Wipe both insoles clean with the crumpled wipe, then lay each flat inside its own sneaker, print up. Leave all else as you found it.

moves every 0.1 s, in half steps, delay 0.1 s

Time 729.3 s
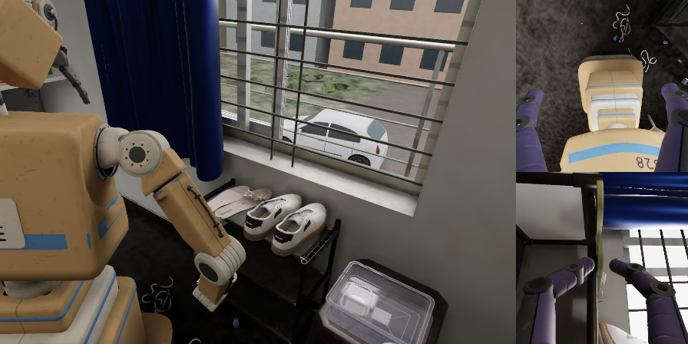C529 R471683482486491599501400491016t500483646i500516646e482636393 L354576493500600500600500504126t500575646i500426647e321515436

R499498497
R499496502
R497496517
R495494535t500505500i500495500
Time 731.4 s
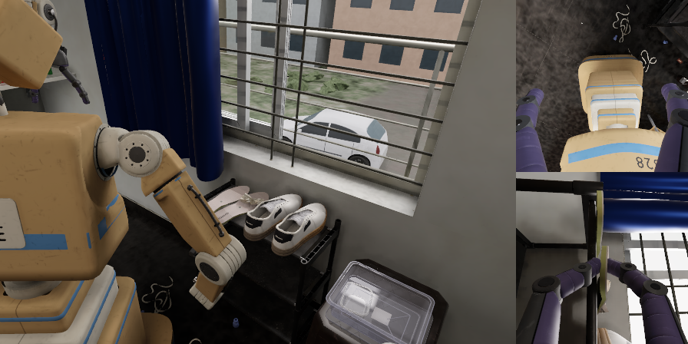C529 R468682482485493599501400493000t500493644i500508646e483636392 L354576493500600500600500504126t500575646i500426647e321515436

R502498471t500497500i500503500
R506496452t500495499i500504499
R506482445498498499500t500488500i500511499
R506460457496496500500t500489501i500510500
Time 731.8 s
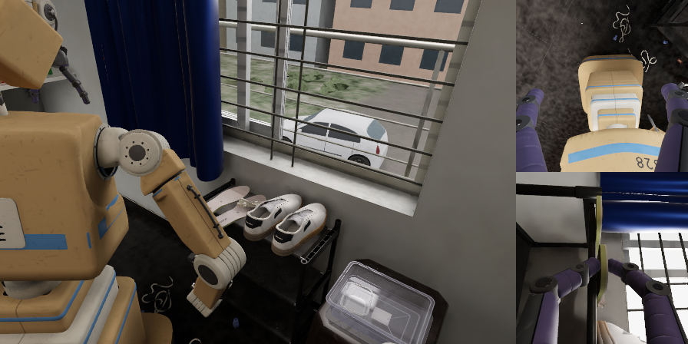C529 R468682476485493599501400493006t500489645i500512646e482635388 L354576493500600500600500504126t500575646i500426647e321515436

R504434474491494499500
R501414494488494497500i500503501
R501414513486494496500
R504424531485494498500
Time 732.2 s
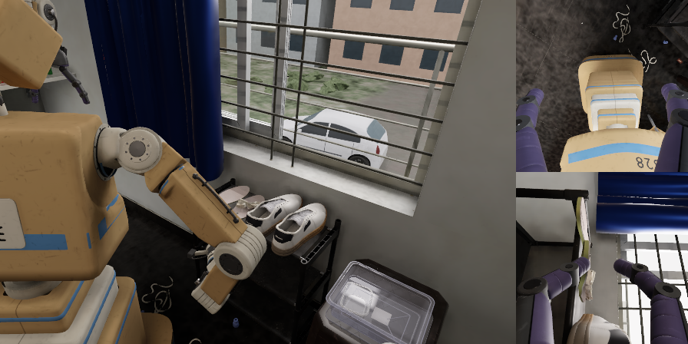C529 R469671470482500598500400500026t500479646i500521646e496620386 L354576493500600500600500504126t500575646i500426647e321515436

R507452556485498498500
R512478576485502498500
R514490587487504499500
R515492589485506498500
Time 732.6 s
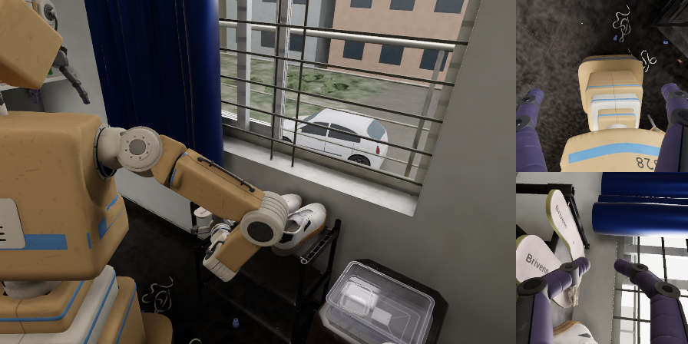C529 R471661481481512597498401512026t500479646i500521647e507607395 L354577493500600500600500504126t500575646i500426647e321515436

R514494587485506498500e511486547
R514494587483504497500e509486550
R515494585483504497500
R515494585483506497500
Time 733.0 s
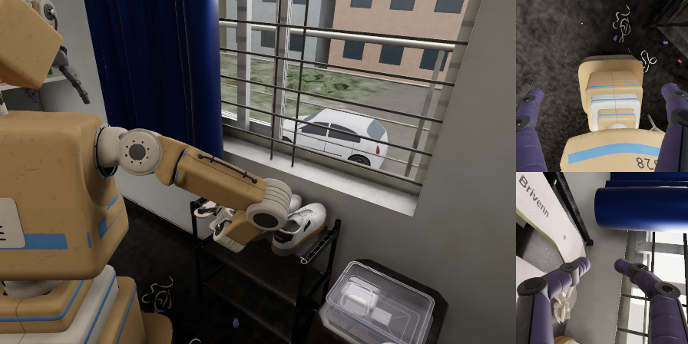C529 R474661500485522596497403522026t500479646i500521647e509605405 L354576493500600500600500504126t500575646i500426647e321515436

R514492587483506497500
R515492585482506498500
R522496570478506498500
R527498550471506498500
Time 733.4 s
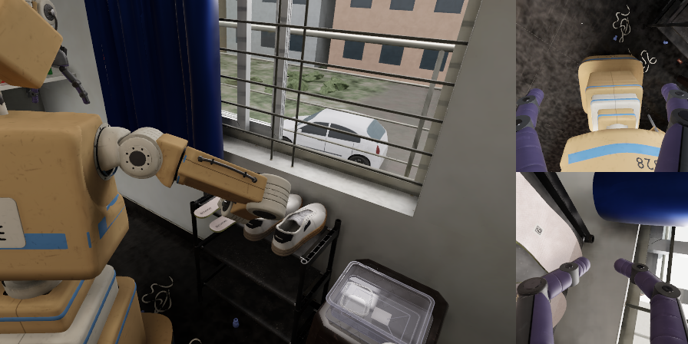C529 R477661518489533594497406533026t500479646i500521647e509606412 L354576493500600500600500504126t500575646i500426647e321515435

R527498521465508499500
R522496502462508500500
R519498488461508499500
R522500483461508499500
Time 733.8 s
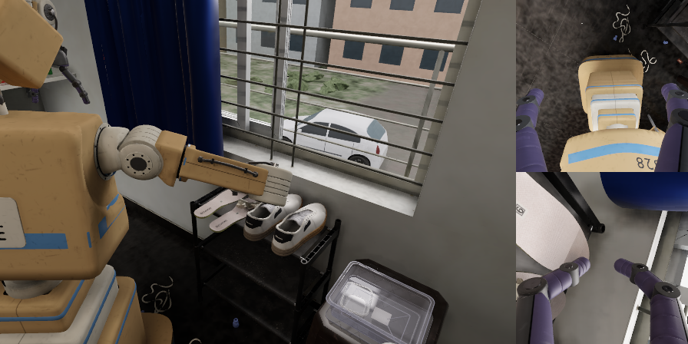C529 R483662525494554584499416554026t500479646i500521647e510601419 L354576493500600500600500504126t500575646i500426647e321515435

R524500477461508499500
R525502475460508501500
R526502474460510501500
R523504474461510502500
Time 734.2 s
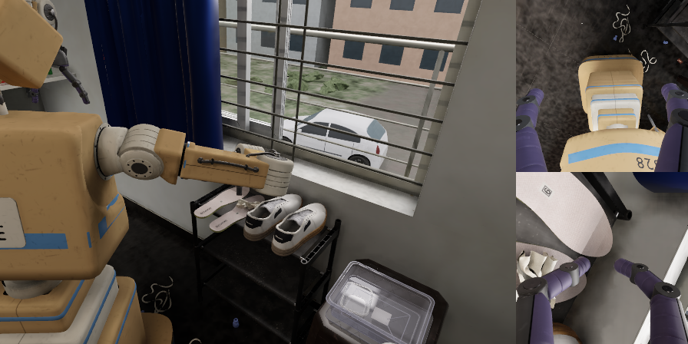C529 R489663521499574567503433574026t500479646i500521647e510597424 L354576493500600500600500504126t500575646i500426647e321515435

R523504474461508502500
R523504474460508501500
R520506475461508499500e474500564
R519504477462508500500e475486567
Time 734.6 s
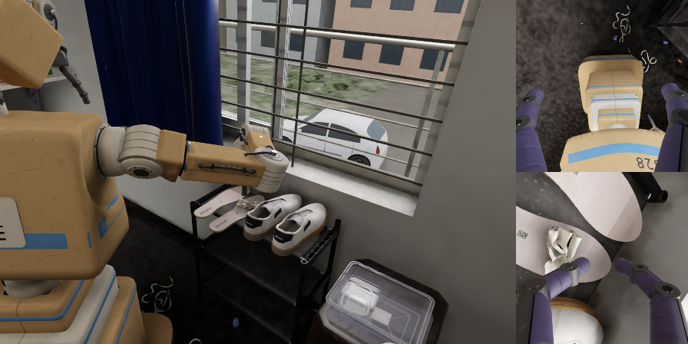C529 R495664515502589545509455589026t500479646i500521647e507598433 L354576493500600500600500504126t500575646i500426647e321515435

R511500483477504500500
R501498491488502500500
hold
hold
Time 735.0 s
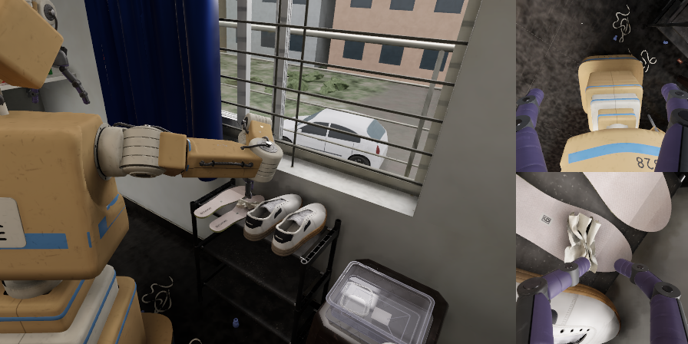C529 R498665512504596528513472595026t500479646i500521647e504596441 L354576493500600500600500504126t500575646i500426647e321515435

hold
hold
R495506497498490499500t500504500i500495500
R492514495496480500500e496494510
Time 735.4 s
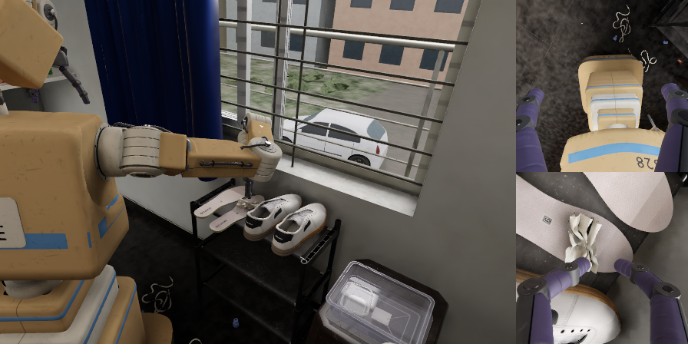C529 R498666512504596527512472595026t500479646i500521647e504596441 L354576493500600500600500504126t500575646i500426647e321515435

R488518493493476500500t500504500i500495500e495490511
R491518492493476500500i500498500e494492513
R492528495t500505498i500491497e494504510
R498536496t500502500i500498500
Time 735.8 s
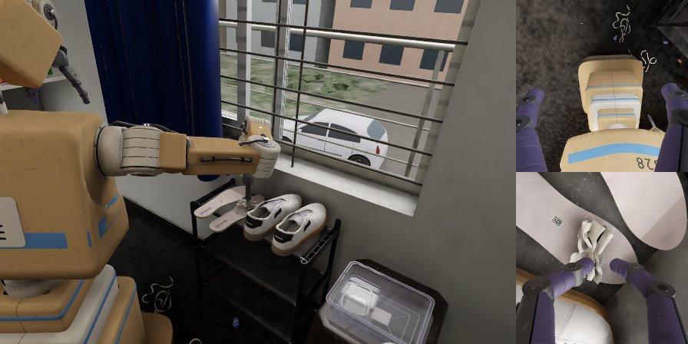C529 R496671511500597523496477597016t500483646i500516647e503595443 L354576493500600500600500504126t500575646i500426647e321515435

R499532497500498500500t500505499i500491497
R499522497t500500501i500502501
R497512498t500503499i500494498
Rt500498501i500504502
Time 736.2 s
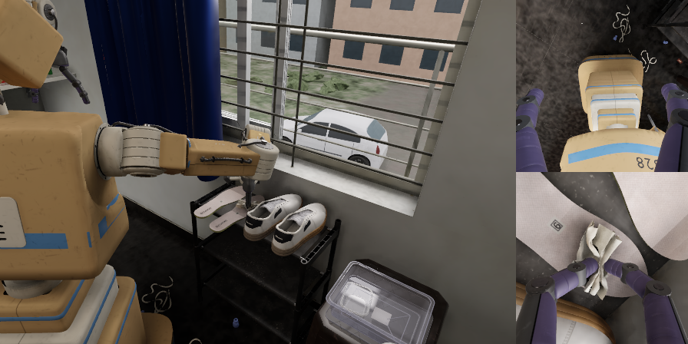C529 R496677510499597522495478597007t500487645i500511645e503597443 L354576493500600500600500504126t500575646i500426647e321515435

hold
Rt500502501i500499501
hold
R499496497t500504500i500495500
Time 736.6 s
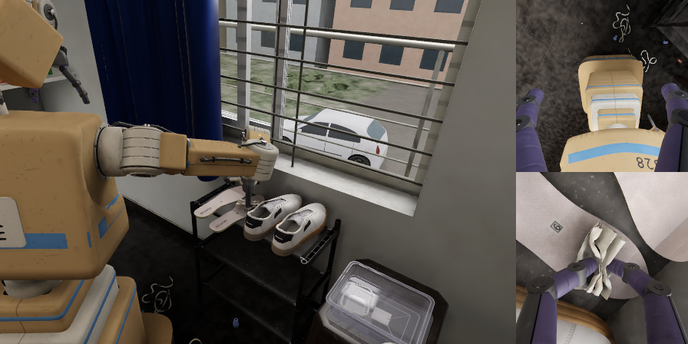C529 R496678510499597523495477597007t500488646i500511646e503598443 L354576493500600500600500504126t500575646i500426647e321515435

Rt500504500i500496500
Rt500504500i500496500
Rt500504500i500495500
Rt500505500
Rt500506499i500493499
Rt500506497i500491496
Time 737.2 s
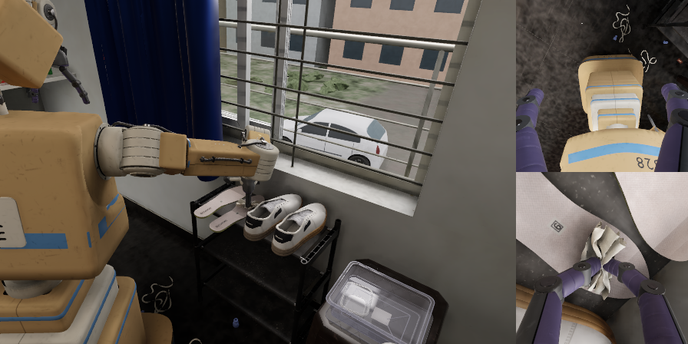C529 R496677510499597523495477597000t500491647i500508648e503597443 L354576493500600500600500504126t500575646i500426647e321515435

Rt500516492i500477488
Rt500524487i500466479
Rt500527485i500463476
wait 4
R500474500500502500500
R502454501502504501500
R503460502513506501500
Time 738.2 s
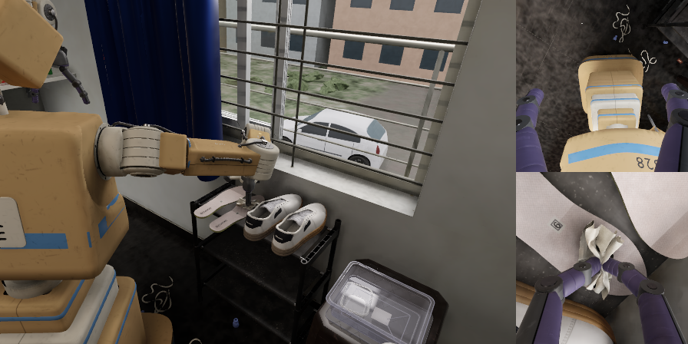C529 R496675511499597523496477597000t500492647i500507647e503597443 L354576493500600500600500504126t500575646i500426647e321515435

R503480502524510499500
R503492502532512499500
R503494502534512498500
R502496504533510500500
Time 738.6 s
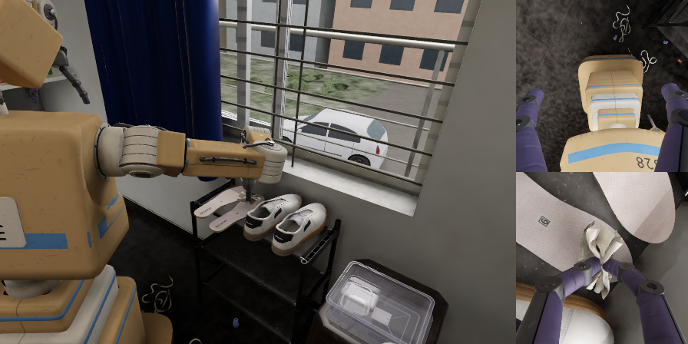C529 R497671512502592539503461592000t500492647i500508648e507594435 L354576493500600500600500504126t500575646i500426647e321515435

R504496505533510500500
R506496506533512500500
R504496505532512499500
R502496501522506499500
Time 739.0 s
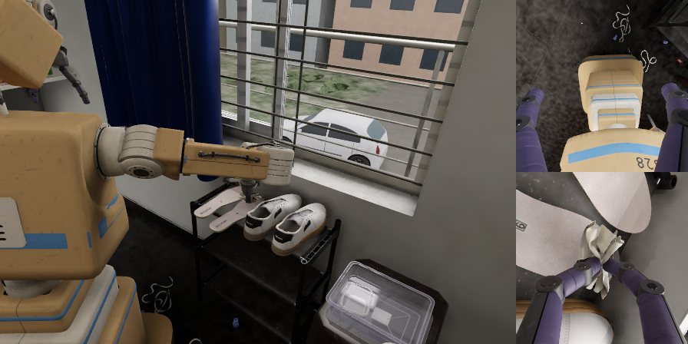C529 R498671514507581558509441580000t500492647i500508648e511591425 L354576493500600500600500504126t500575646i500426647e321515435

R501496498
hold
hold
R505512508
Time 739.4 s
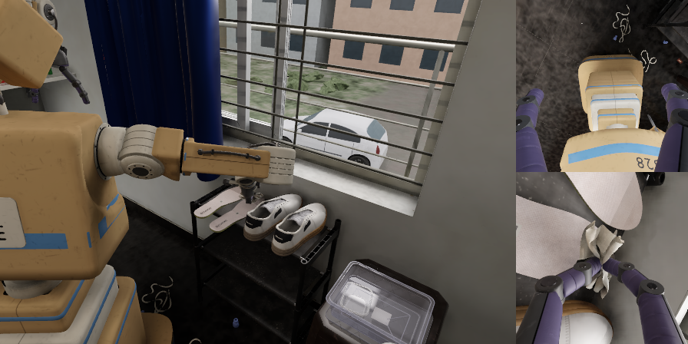C529 R498670514508577564510436576000t500492647i500508648e512590423 L354576493500600500600500504126t500575646i500426647e321515435

R512526515501500498500
R516532520
R514528518
R509516513
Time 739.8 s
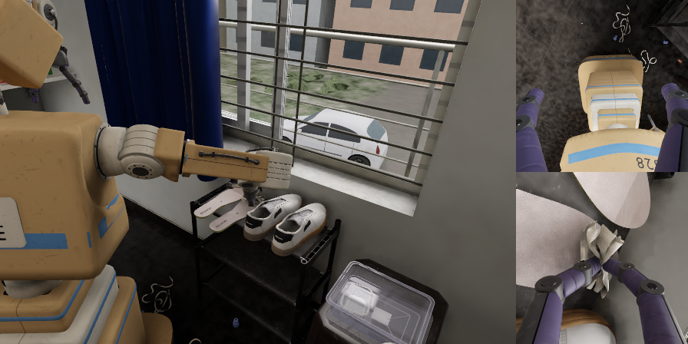C529 R501676518508577564510436576000t500492647i500508648e511595424 L354576493500600500600500504126t500575646i500426647e321515435

R503504502
hold
hold
hold
R510502511
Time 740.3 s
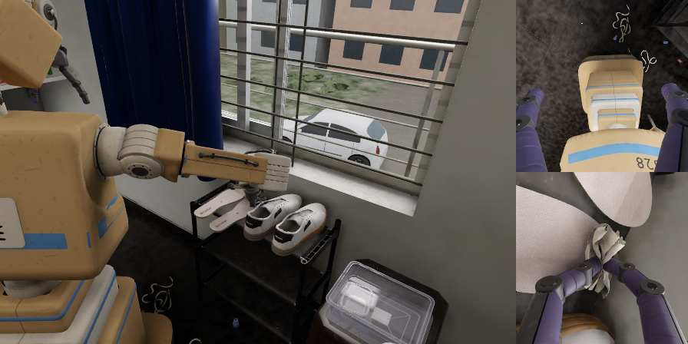C529 R502677519508576564510435575000t500492647i500508648e510597426 L354576493500600500600500504126t500575646i500426647e321515436

R520502524
R522502528
R522504525
R519502522
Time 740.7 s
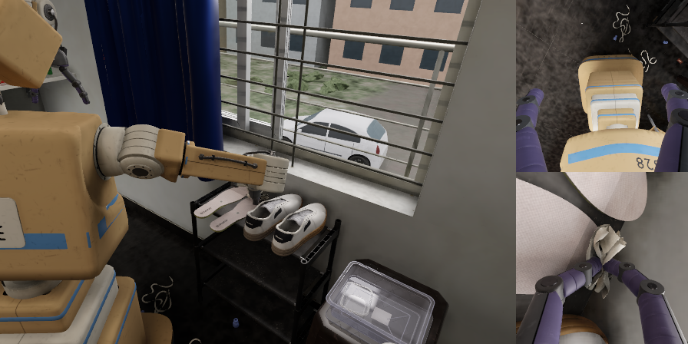C529 R505677523508576564510435576000t500492647i500508648e509599428 L354576493500600500600500504126t500575646i500426647e321515436

R515502517
R511504512
R506498506
R501476498
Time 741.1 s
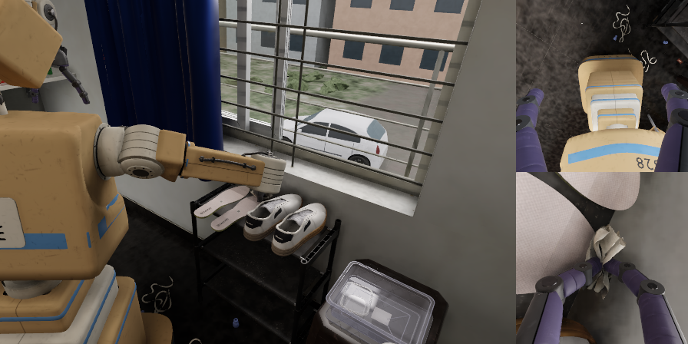C529 R509677528508576564510435576000t500492647i500508648e507601431 L354576493500600500600500504126t500575646i500426647e321515435

R494454494
R466452483
R432466469
R411486458
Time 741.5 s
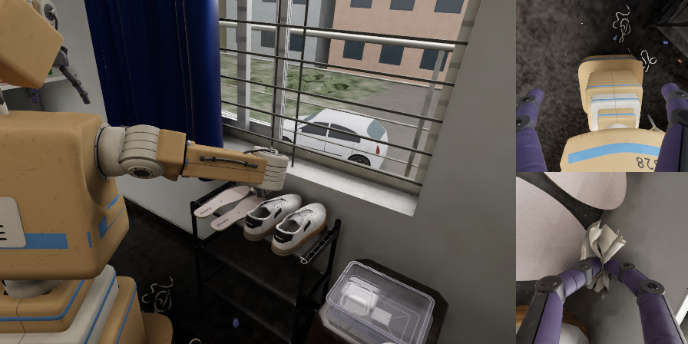C529 R507671527509576564510435576000t500492647i500508648e509597429 L354576493500600500600500504126t500575646i500426647e321515435

R403496456
R401500454
R401500454e493514507
R403502456e488520516
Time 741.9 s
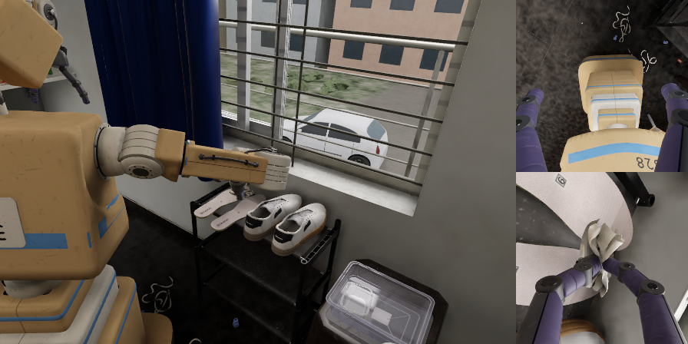C529 R487670518509576564510435576000t500492647i500508648e510597427 L354576493500600500600500504126t500575646i500426647e321515435

R400502456
R400502456
R409502457
R443498474
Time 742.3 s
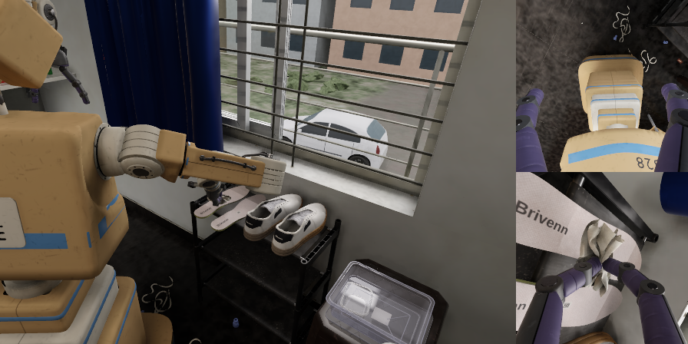C529 R466671509509576564510435576000t500492647i500508648e507602430 L354576493500600500600500504126t500575646i500426647e321515435

hold
hold
R498498499
hold
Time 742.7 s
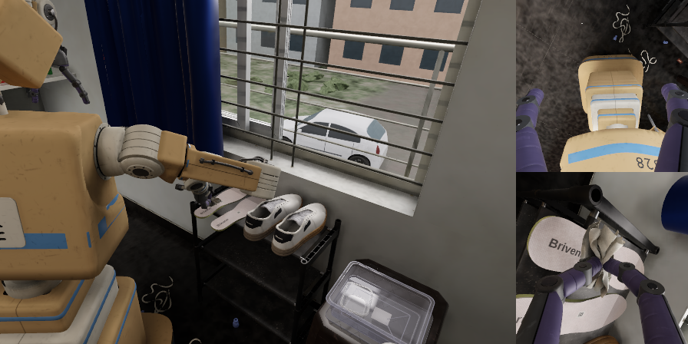C529 R459671505509576564510435576000t500492647i500508648e504606433 L354576493500600500600500504126t500575646i500426647e321515435

hold
hold
R526496530
R552498561
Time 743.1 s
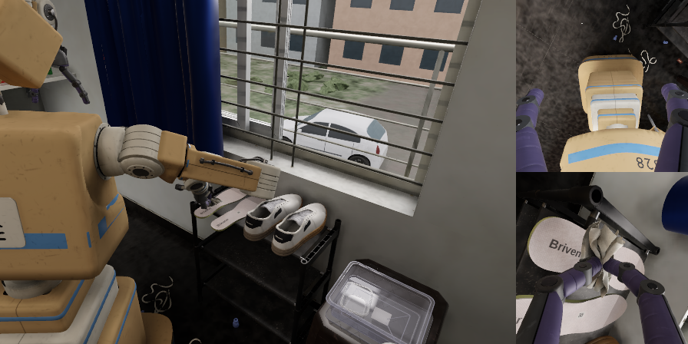C529 R459671506508577564510436576000t500492647i500508648e504606433 L354576493500600500600500504126t500575646i500426647e321515435

R564498575498500499500
R564496575
R562494574
R562496574
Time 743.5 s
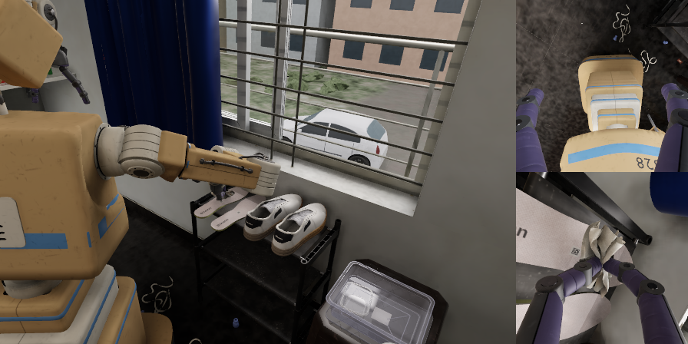C529 R473672522509577563510436577000t500492647i500508648e504605435 L354576493500600500600500504126t500575646i500426647e321515435

R560500573
R556506566e480504535
R537522542
R515534517
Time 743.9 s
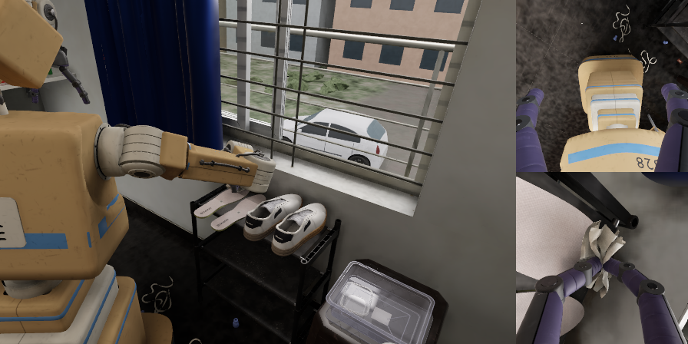C529 R485673537509577563510436576000t500492647i500508648e501605441 L354576493500600500600500504126t500575646i500426647e321515435

R503526502
hold
R499504497500500500500
hold
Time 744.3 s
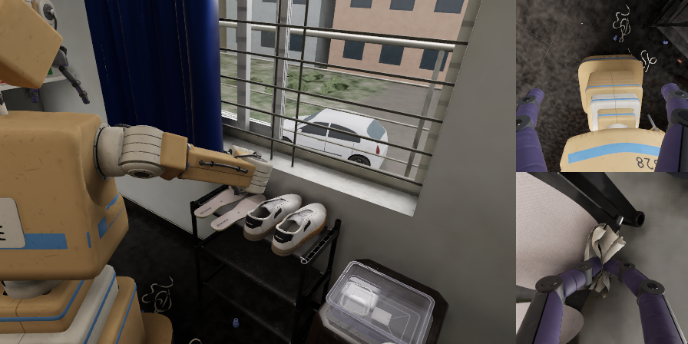C529 R486677538509577564510436576000t500492647i500508648e499607442 L354576493500600500600500504126t500575646i500426647e321515435

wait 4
R499502497
R507502504
R516502512
R518502516
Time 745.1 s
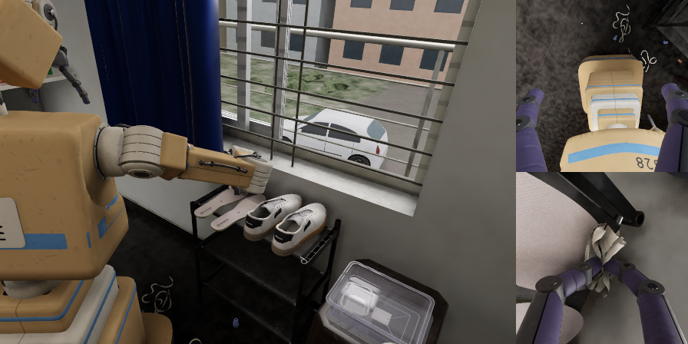C529 R487677539508577564510436576000t500492647i500508648e499607442 L354576493500600500600500504126t500575646i500426647e321515435

R518504516
R517504515
R517502515
R510504511
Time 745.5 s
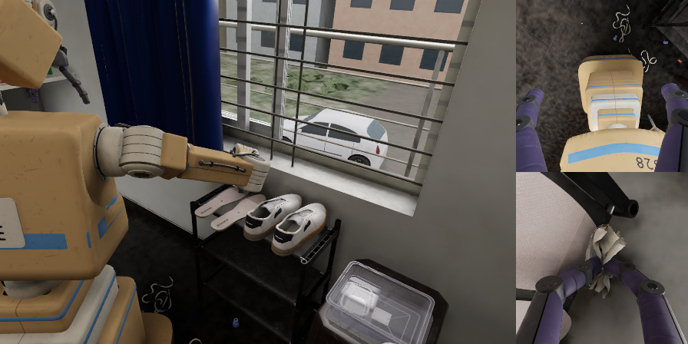C529 R491677543508577564510436576000t500492647i500508648e497607445 L354576493500600500600500504126t500575646i500426647e321515435

R506500506
R503480499
R497460493
R478452475
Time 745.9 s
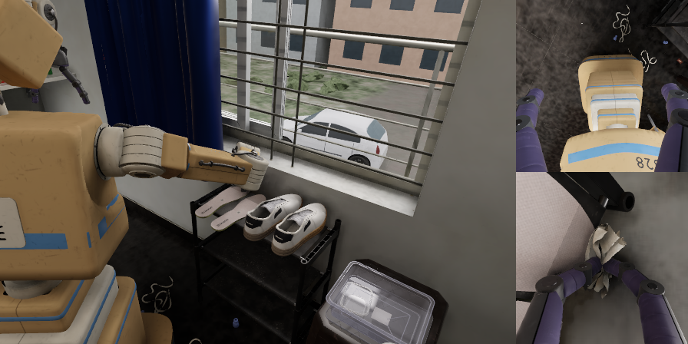C529 R493677544508577563510436576000t500492647i500508648e497607446 L354576493500600500600500504126t500575646i500426647e321515435

R460464451
R444480432
R435494424
R432502420
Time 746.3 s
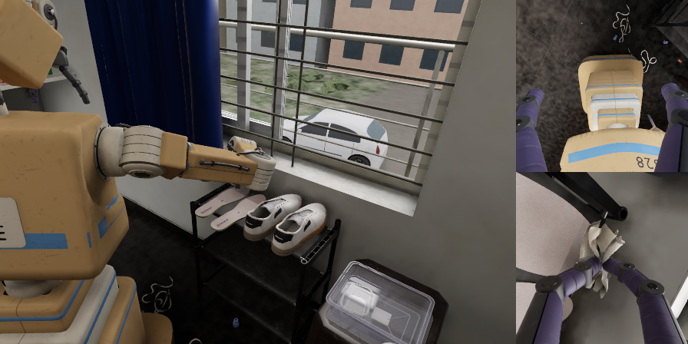C529 R486669536509577564510436576000t500492647i500508648e502604440 L354576493500600500600500504126t500575646i500426647e321515435

R431502419e512496477
R429502418
R429502418
R432504417
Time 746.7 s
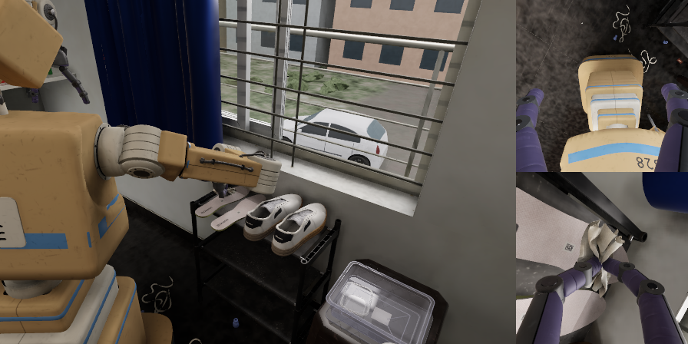C529 R471670519509577564510436576000t500492647i500508648e505603435 L354576493500600500600500504126t500575646i500426647e321515435

R436502425
R458500450
hold
hold
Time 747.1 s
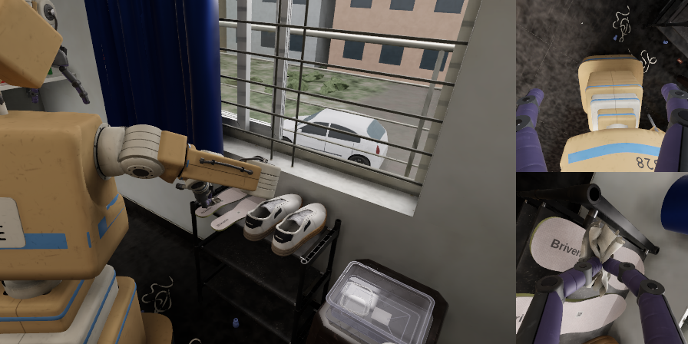C529 R459671505509577564510436576000t500492647i500508648e504606433 L354576493500600500600500504126t500575646i500426647e321515435

R498498499
hold
R496498500 B500500499
R494498501 B500500498
R492496505500498500500 B500500496
